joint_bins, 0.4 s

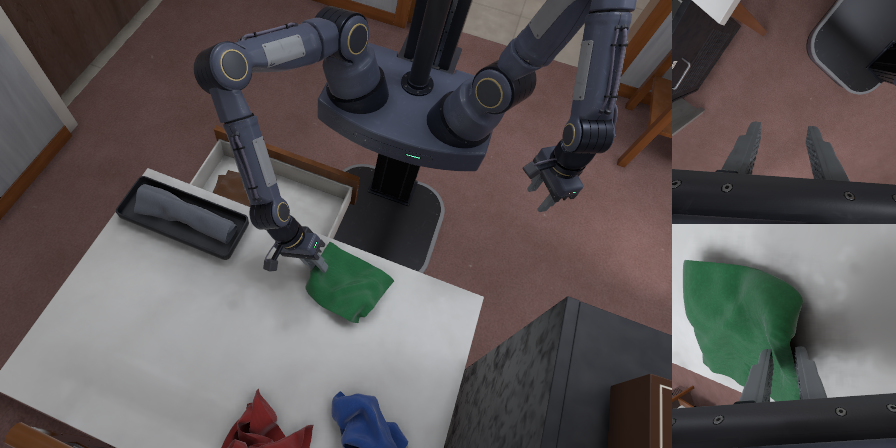R joints 20 67 24 87 -20 32 9, 517 -67 827, 0 53 -85, -1 -85 -53, 22. L joints 60 -8 26 132 -19 44 -77, 244 364 1023, 0 0 -100, -82 -57 0, 45. Torso joints 589. Base. Camera 959 98 1940, -45 -13 -88, -36 93 5

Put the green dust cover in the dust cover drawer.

137 124 129 131 128 131 121 50 128 128 128 128 128 128 128 104 128 128 128 128
